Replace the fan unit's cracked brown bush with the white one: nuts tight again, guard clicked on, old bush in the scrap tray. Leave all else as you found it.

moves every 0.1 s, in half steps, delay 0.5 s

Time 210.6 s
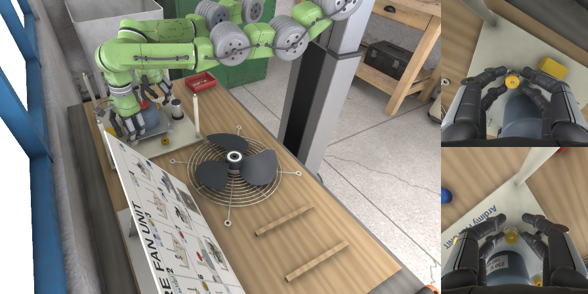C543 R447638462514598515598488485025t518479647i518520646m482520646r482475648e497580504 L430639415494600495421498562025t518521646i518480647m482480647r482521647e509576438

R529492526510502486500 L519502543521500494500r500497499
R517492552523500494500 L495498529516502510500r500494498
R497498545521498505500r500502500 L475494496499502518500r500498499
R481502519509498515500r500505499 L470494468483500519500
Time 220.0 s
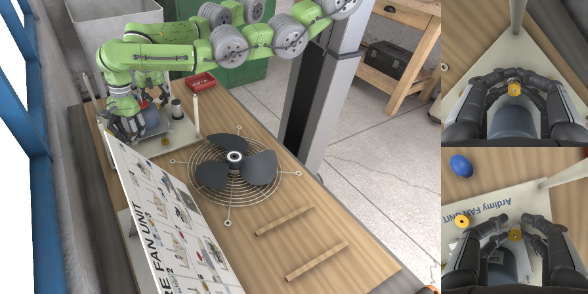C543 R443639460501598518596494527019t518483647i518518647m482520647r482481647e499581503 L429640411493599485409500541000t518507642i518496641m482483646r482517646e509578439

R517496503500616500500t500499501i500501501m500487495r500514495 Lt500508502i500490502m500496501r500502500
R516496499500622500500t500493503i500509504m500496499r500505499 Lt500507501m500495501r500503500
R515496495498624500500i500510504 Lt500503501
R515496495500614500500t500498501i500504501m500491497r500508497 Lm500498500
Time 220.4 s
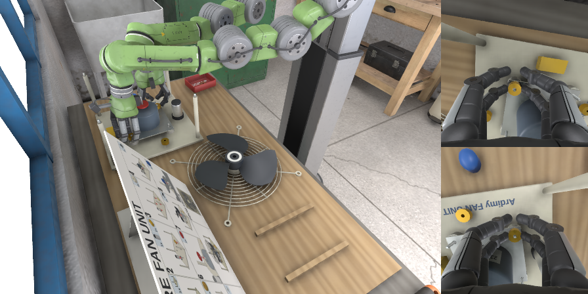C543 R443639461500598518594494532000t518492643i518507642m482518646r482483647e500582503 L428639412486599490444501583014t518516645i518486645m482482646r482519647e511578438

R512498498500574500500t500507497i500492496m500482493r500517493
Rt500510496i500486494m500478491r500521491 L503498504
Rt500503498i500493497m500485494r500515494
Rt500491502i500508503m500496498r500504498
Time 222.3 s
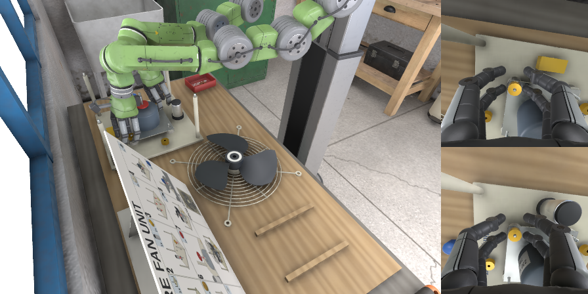C543 R448639459517598505556495417028t518478647i518522646m482523646r482477646e496588505 L428639412486599490444500583028t518522647i518478646m482478646r482523647e511578438

R497496509500436500500t500506499i500496500m500496500r500504500 L510498496500436500500t500494500i500505500m500505500r500495500
R497496507500440500500t500505500m500496500r500504500 L510498496500440500500t500494500r500495500
R499498504500462500500t500504500i500496500m500496500r500504500 L506498499500462500500t500496500i500505500m500505500r500498500
R501498504500486500500t500503500i500496500m500495500r500501500 L504496499500486500500i500501500m500501500r500498500
Rt500502500i500496500m500501500r500499500 L504498501t500494497i500508497m500509496r500490496
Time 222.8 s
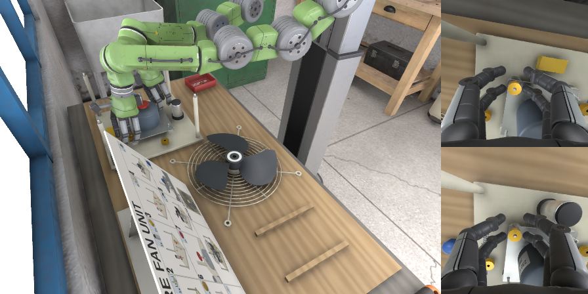C543 R448639459517598506561495421028t518478647i518522646m482523646r482477646e496588505 L428639412487599490439500579028t518522647i518478646m482478647r482523647e511578439

R502498502500504500500t500502499i500496499m500495498r500506498 L502498502500504500500t500488494i500516493m500519492r500481492
R504500501500526500500t500510496i500486494m500483493r500518493 L501498504500526500500t500485493i500521490m500524489r500475489
R508498499500550500500t500517492i500476488m500472487r500529487 L499496506500550500500t500489495i500517492m500524489r500475489
R510498498500564500500t500519489i500473484m500466482r500533482 L497496509500562500500t500495498i500507497m500520491r500479491
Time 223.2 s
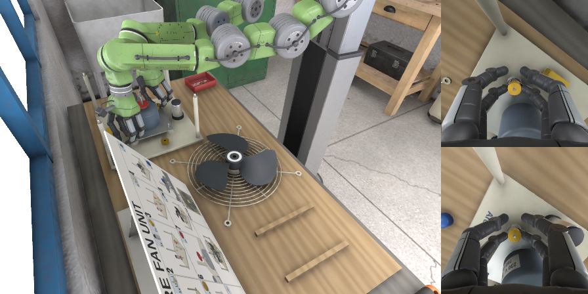C543 R447639460514598512586494449020t518483646i518519646m482520646r482480646e497585504 L429639411492599486414500551018t518516647i518482646m482481647r482520647e510578439

R508498497500562500500t500513493i500481489m500467483r500532484 L497496509500562502500t500499500i500502500m500515495r500484494
R506498499500540500500t500506497i500490495m500475489r500524490 L501496506500540502500t500504501i500497501m500511496r500489496
Rt500492502i500506502m500491497r500508497 L503496504500516500500t500511502i500489503m500502499r500497499
Rt500483504i500518506m500503501r500497501 Lt500515503i500484504m500496500r500503500
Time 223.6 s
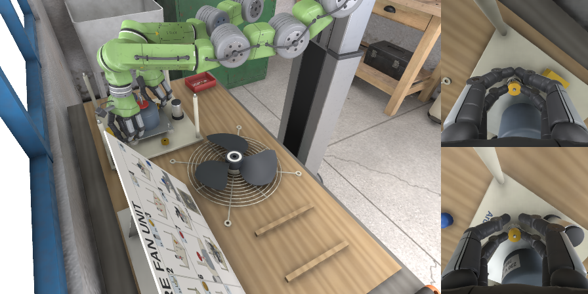C543 R447639460514598511584494445008t518488645i518512645m482519646r482482646e497585504 L429639411491599486416500555000t518506643i518494642m482483646r482518646e510578439

Rt500484504i500519506m500505501r500495501 Li500486504m500495501r500504501
Lr500504500
Ri500506501m500503500
Rm500501500r500499500 Li500499500r500501500
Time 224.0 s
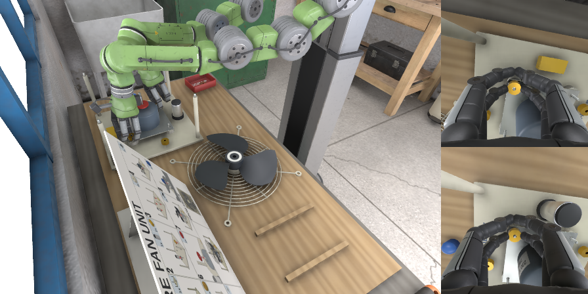C543 R448639459517598505556494418000t518494642i518504641m482518646r482482646e496588505 L428639413486599491443500582000t518507643i518494642m482482646r482518646e512579438

hold
Rt500501500
Ri500499500
hold
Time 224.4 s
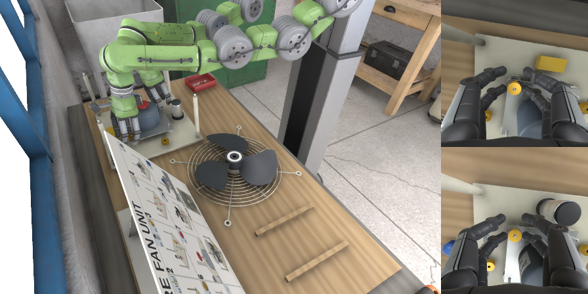C543 R448639459518598505556494417026t518478646i518520647m482521647r482479647e496588505 L428639412486599491445500583026t518521646i518479646m482479647r482521647e511578438

hold
R501498504500474502500 L504498499500474500500
R499496506500448502500t500503500i500496500m500496500r500503500 L508498497500448500500t500498500i500503500m500504500r500497500
R497498509500436500500t500506500i500494500m500494500r500505500 L509498494498436500500t500495500i500505500m500506500r500494500
R495498507500440500500r500505500 L510498496498440500500i500505500
R499498504500462500500t500505500i500495500m500494500r500505500 L506498499500462500500t500495500i500505500m500505500r500494500
R501496504500486500500t500503499i500495498m500494498r500505498 L504498501500486500500t500498499i500503499m500505498r500496498
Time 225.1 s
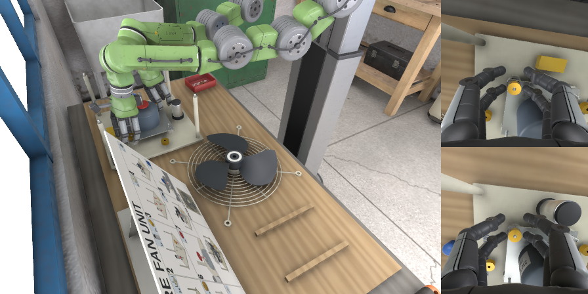C543 R448639459518598505556494417029t518478647i518523647m482523647r482477647e496588505 L428639412486599491444500583028t518522646i518478647m482478647r482523647e511578438

R503498504t500509496i500485494m500484493r500516494 L504498501t500491496i500514494m500517493r500484493
R503498504500504500500t500515493i500478489m500475488r500525489 L502498502500504500500t500484492i500525487m500529485r500472486
R506498501500526500500r500524489 L501496504500526500500t500480490i500530483m500536480r500465481
R508496499500550500500t500506496i500490495m500477489r500523489 L499496506500550500500i500521488m500536480r500465481
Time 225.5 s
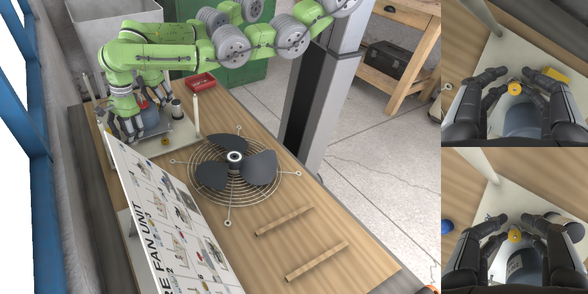C543 R447639460514598511584495446019t518482647i518518647m482519647r482481647e497585504 L429639411491599486416500554021t518518646i518481647m482481647r482519647e510578439

R508496499498564500500t500499500i500499500m500486494r500514495 L497496509500562502500t500492497i500511495m500528486r500473487
R508496497498562500500t500495501i500505502m500491496r500508497 L497496509500562502500t500496498i500505498m500523490r500477490
R506496499500540500500t500494502i500509503m500494498r500505498 L499496506500540500500t500501500i500499500m500517493r500483493
Rt500491503i500514504m500499499r500499500 L501496504500516500500t500509502i500488504m500505498r500495498
